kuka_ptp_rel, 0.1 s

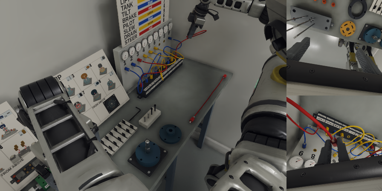R joints 108 71 -102 78 96 -80 -29, 504 -474 254, 28 6 -96, -56 82 -11, 15. L joints -16 118 21 100 117 -89 19, 386 406 318, 0 0 -100, 0 -100 0, 110. Torso joints 435. Base. Camera 117 502 735, 45 -60 -67, -82 -57 -4

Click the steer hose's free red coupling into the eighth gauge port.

R: PTP_REL {A1 -1.37, A2 -0.78, A3 0.40, A4 -2.10, A5 -0.38, A6 3.47, A7 4.06}
R: GRIP(0.0)
